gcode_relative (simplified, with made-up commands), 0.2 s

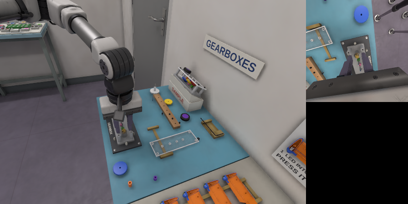R 508 -286 56, 0 0 -100, -75 66 0, 28. Base. Camera 241 -512 444, 70 33 -63, 47 -88 5

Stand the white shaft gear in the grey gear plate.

G91 G1 X14.9 Y1.9 Z20.7 A0.0 B0.0 C-0.5 S22.1
